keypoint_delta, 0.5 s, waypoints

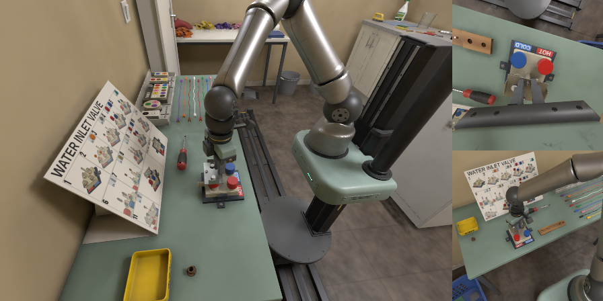R -8 467 437, 0 100 0, 45 0 -89, 14. Base. Camera 1379, 2 67 74, 100 -3 0

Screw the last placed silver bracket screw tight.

R500500500506500488493500513
